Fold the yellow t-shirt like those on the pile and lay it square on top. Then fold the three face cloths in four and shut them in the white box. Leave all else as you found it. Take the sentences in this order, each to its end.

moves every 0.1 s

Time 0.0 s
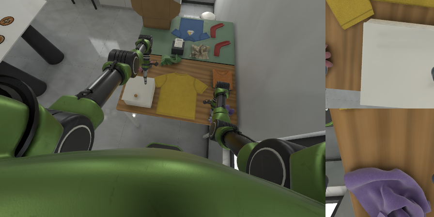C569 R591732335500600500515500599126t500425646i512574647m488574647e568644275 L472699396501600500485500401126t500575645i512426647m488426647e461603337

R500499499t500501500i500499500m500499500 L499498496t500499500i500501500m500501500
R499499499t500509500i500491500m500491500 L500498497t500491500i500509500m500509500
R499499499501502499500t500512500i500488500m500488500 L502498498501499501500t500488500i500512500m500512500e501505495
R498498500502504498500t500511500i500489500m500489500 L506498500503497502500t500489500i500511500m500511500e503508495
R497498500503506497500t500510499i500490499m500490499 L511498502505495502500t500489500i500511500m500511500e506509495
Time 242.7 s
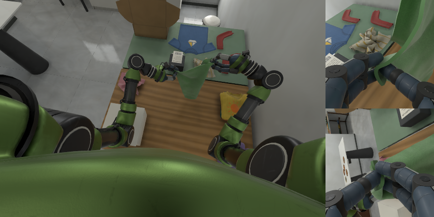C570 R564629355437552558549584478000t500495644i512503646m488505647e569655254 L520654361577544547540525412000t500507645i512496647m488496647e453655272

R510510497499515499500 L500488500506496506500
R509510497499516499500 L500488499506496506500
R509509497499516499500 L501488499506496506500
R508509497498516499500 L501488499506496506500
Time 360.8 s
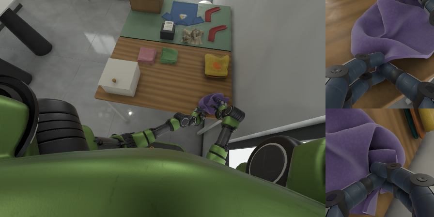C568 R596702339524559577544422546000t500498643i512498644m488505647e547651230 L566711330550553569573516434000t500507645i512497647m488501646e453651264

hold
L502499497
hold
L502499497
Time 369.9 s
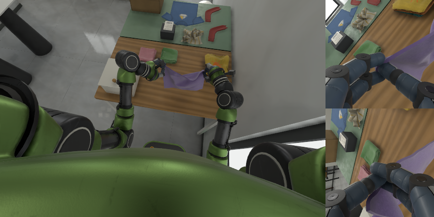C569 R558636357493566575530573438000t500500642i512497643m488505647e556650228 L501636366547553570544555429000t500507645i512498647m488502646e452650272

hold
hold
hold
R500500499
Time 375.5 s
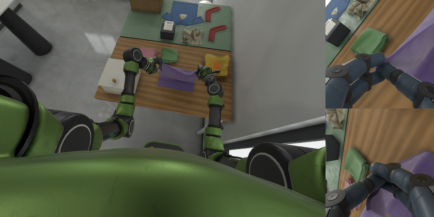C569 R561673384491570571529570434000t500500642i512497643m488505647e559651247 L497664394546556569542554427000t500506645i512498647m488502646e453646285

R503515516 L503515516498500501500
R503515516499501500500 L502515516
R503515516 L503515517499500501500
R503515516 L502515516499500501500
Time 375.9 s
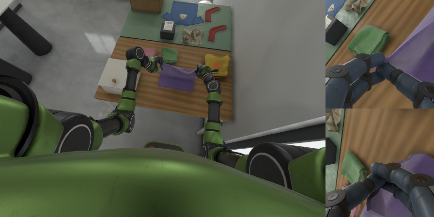C569 R562678391492571570529569433000t500500642i512497643m488505647e560650253 L498669400545558567541553426000t500506644i512498647m488502646e454644291

R503515515 L503515516499500501500
R502513514499500500500 L502513513499500501500
R502511511 L502510511499500501500
R501507508 L501506507
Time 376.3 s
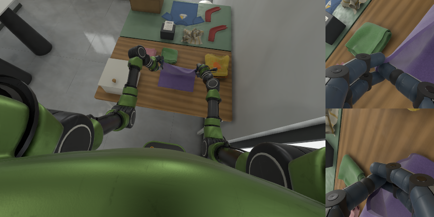C569 R562683395492572569529568433000t500500642i512497643m488505647e560649259 L499674405545560567541553425000t500506644i512498647m488502646e454642295

R501504504 L501504504
hold
L500500500
hold
hold
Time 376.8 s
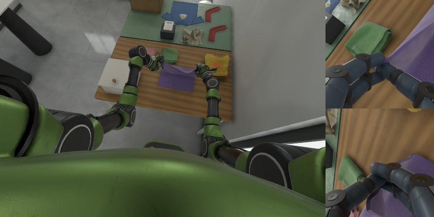C569 R563684396492572569529568433000t500500642i512497643m488505647e561649260 L499675406545560567541553425000t500506644i512498647m488502646e455642297

hold
R500500501 L500500501
R500502502 L500501502
R501504504 L501503506
R501506505 L501506508499500501500
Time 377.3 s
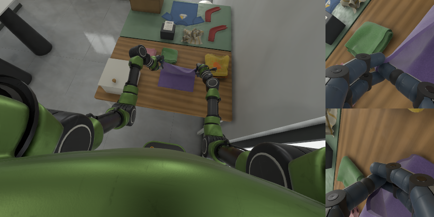C569 R563685398492572569529568433000t500500642i512497643m488505647e561649261 L499676408545560567541553425000t500506644i512498647m488502646e455641298

R502509506 L501509510
R502512506 L501512510499500501500
R501514503 L501514506499500501500
R500514500499500500500 L500515502499500501500
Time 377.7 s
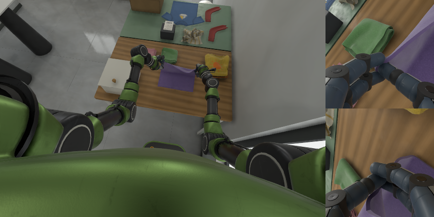C569 R563690400492572569529568433000t500500642i512497643m488505647e561648264 L500681411544561566540552424000t500506644i512498647m488502646e455639301

R499513496 L500515496498500501500
R499512493498500500500 L499515492
R498510490 L498513488499500501500
R498508489 L497512485499500501500
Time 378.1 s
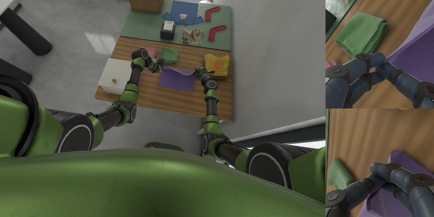C569 R563694397492573568529567431000t500500642i512497643m488505647e561648264 L499686408543563564539551424000t500506644i512498647m488502646e455640300

R498506488499500500500 L497510483
R498505488 L497510482499500501500
R498505488499500499500 L497509483
R498505488499500499500 L497510483499500501500
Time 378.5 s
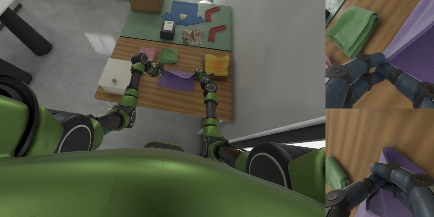C569 R562697393492574567529566431000t500500642i512497643m488505647e561649260 L498690403542564564539551423000t500506644i512498647m488502646e455642295

R498505488 L497510483498500501500
R498506488499500500500 L497511483
R498507488 L497510484
R498506489499500500500 L497511484499500501500
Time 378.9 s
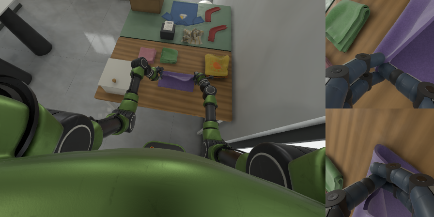C569 R562699390492575566529565430000t500500642i512497643m488505647e560649257 L497694397542566562538549422000t500506644i512498647m488502646e454644291

R498506489499500500500 L497511484
R498506488 L498511484498500501500
R498506488499500500500 L498511484
R498506489499500500500 L498510485
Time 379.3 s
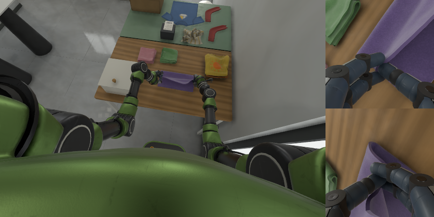C569 R561701386492576565529564429000t500500642i512497643m488505647e560650254 L497698392541567561538548421000t500506644i512498647m488502646e454646287

R499505490 L498510486
R499504491499500500500 L498508488499500501500
R499502494 L498505491
R499501496 L499503494
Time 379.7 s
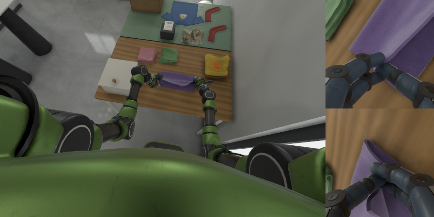C569 R561703383492576564529563428000t500500642i512497643m488505647e559650252 L496701388541568561537548421000t500506644i512498647m488502646e453647283

hold
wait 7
L500500499
R500500498 L500501497
R499502496499500500500 L499504495
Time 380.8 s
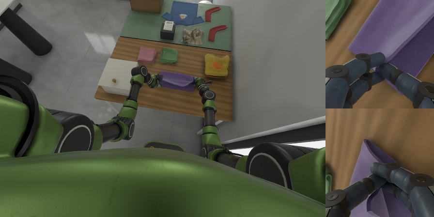C569 R561703383492576564529563428000t500500642i512497643m488505647e559650251 L496701388541568561537548421000t500506644i512498647m488502646e453647283

R499504493 L499506492
R499506491 L498509490
R499507490 L498511488499500501500
R498507491499500500500 L498512488
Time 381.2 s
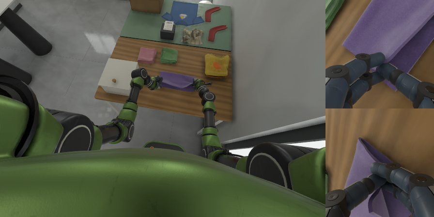C569 R560705381492577563529563428000t500500642i512497643m488505647e559650249 L495704385540569560537548420000t500506644i512498647m488502646e453648280

R498506492 L499510490
R499504494 L499507492
hold
R500501498 L500502496
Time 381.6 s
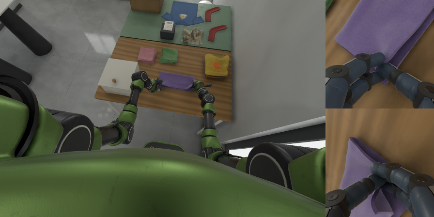C569 R560707379493577563529562427000t500500642i512497643m488505647e559651248 L495708382540569560537547420000t500506644i512498647m488502646e452648278

L500500498
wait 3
Rt500522485i500485491m500476486 Lt500473482i500523486m500520487
R500498499t500509493i500497496m500488492 Lt500486491i500510493m500507494
Rt500489501i500514502m500505498 Lt500505499i500492499m500488500
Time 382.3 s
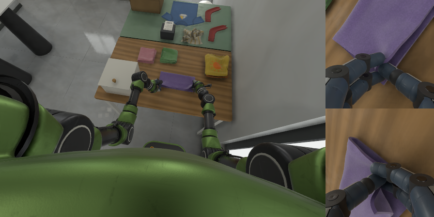C569 R560707378493577563529562427000t500500642i512498644m488506647e559651248 L495708382540569560537547420000t500506644i512498647m488501645e452648278

Rt500479503i500519503m500514499 L500499499t500515501i500483500m500480501
Rt500476505i500520504m500516500 Lt500517503i500481501m500478502
Rt500475505i500516503m500516500 Lt500515502i500484500m500481501
Rt500492501m500506500 Lt500505501i500494500m500493501
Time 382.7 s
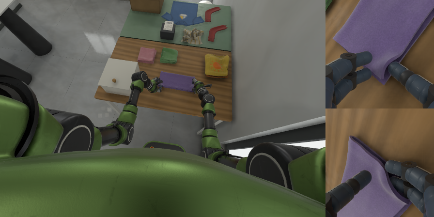C569 R560707378492577563529562427023t500478646i512517647m488520646e559651248 L495708382540569560537547420024t500521646i512480647m488481646e452648278

Rt500500499i500503500m500501500 Li500499500m500499500
R500499499t500504500 Lt500498500i500502500
R501498498 L500497499m500502500
R501497498 L500496499
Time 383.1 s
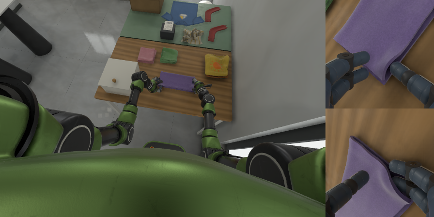C569 R560707378492577563529562427025t500478646i512520647m488521646e559651248 L495707382540569560537547420025t500521646i512480646m488479646e452648278

R502496497 L500495498
R502496498m500499500 L500496498
hold
R501497498 L499498499
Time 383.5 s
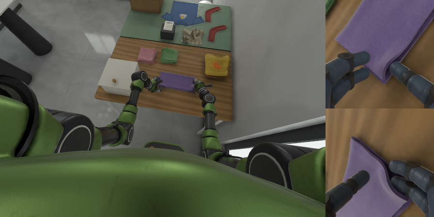C569 R561706378492577563529562427024t500479646i512520647m488520646e559651247 L495706382540569560537547420024t500521646i512480646m488480647e452649277

R502498496 L498497498
R505497492 L495496496
R510495487 L492494494
R513494483 L489493492
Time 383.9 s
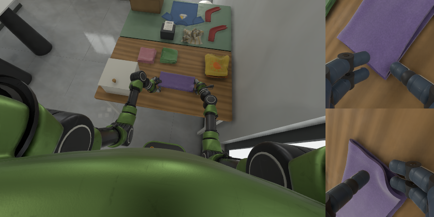C569 R563705375492577563530562427024t500479646i512520647m488520646e559651245 L493705380540569560537547420024t500521646i512480646m488480647e452649276

R515493481 L488492491
R514494482 L489493491
R511494487 L492494493
R507497491 L495496495
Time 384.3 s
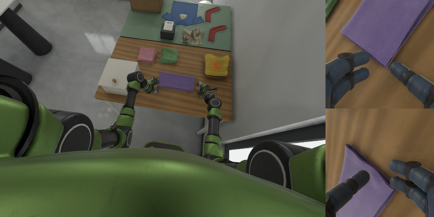C569 R568703370492577563529562427024t500479646i512520647m488520646e558651240 L490703378540569560537547420024t500521646i512480646m488480647e451650273

L497498498
hold
R500499499
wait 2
R500498500499499499500t500496500i500504500m500504501 L500497498t500507500i500493500m500493500
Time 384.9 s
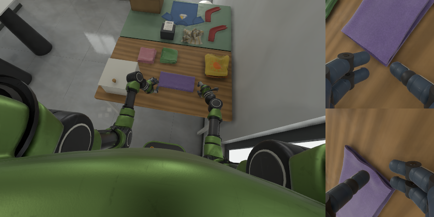C569 R568703369492577563529562427024t500479646i512520647m488520646e558651239 L489702378540569560537547420024t500521646i512480646m488480647e451650272

R499498501499497499500 L499494496500499499500t500508500i500492500m500492500
R499496502498495498500m500504500 L498488494499497499500
R499495503497493496500 L497482492499496498500
R498493504496490495500 L495474491498495497500
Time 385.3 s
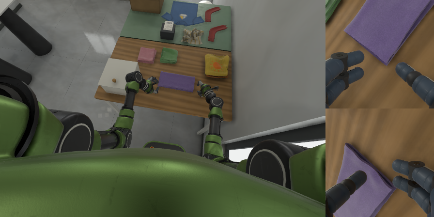C569 R568702370491579561535559427032t500475646i512524647m488524647e558651241 L489699376539569560540546421039t500529646i512472646m488473647e450650270

R497492505494488494500 L493470489498494496500
R497493506494487493500 L491468488498493496500
R497493507493486493500 L490468488498493496500
R497495506493486493500 L488469488498493496500
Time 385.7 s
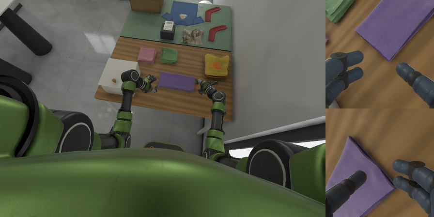C569 R567700372489584553550551430032t500475646i512524647m488524646e560651247 L486688373538569562548542423040t500529646i512472646m488472647e450650266

R496495506493486493500 L488471488498493496500
R496496506493486493500 L487474489498492496500
R496496507493486493500 L486476490498492496500
R496497507493486493500 L485478490498492496500
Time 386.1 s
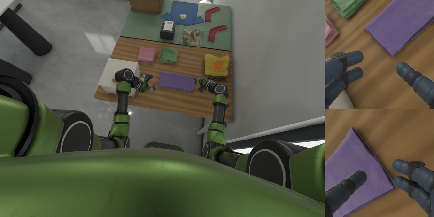C569 R565699374488589544566540436032t500475646i512524647m488524646e562650255 L481679369535569563557538427040t500529646i512472646m488472647e449651262

R495498507493486493500 L484480491498491496500
R494499507493486494500 L483481491498490495500
R494500507493486495500 L481481491498490495500
R494500507492485496500 L479482492498490495500
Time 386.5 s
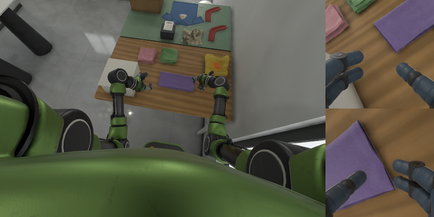C569 R564699377489593535579530446032t500475646i512524647m488524646e564648264 L475672366532569565567532433040t500529646i512472646m488472647e449651258

R494501507492485496500 L477483492498490495500
R494503508492486496500 L475484493498490495500
R494504508492486495500 L473484494498489495500
R494505508492486495500 L471486494498489495500
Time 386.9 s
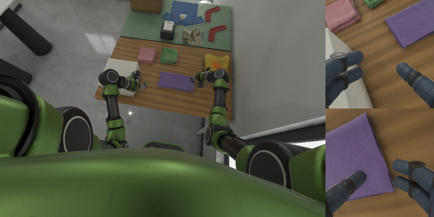C569 R562700379489597523589520458032t500475646i512524647m488524646e565644275 L467666364528569567577526441040t500529646i512472646m488472647e449651255

R493506508492486496500 L469487495498489495500
R494508508492486496500 L468488495498490495500
R494510508492486496500 L468490496498490495500
R495516507493488496500 L471492497498491496500
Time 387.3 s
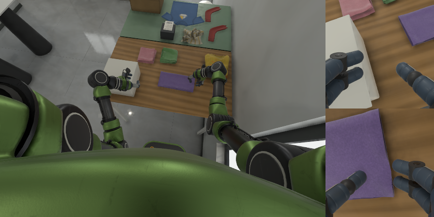C569 R560703382491599512595512473032t500475646i512524647m488524646e566639286 L455662362524569568585519451040t500529646i512472646m488472647e450651255

R495520505495491497500 L475494498498492497500
R497519502497495498500 L482496498499495498500
R498514501498497499500 L489497498500497498500
R499507500 L495498498500498499500
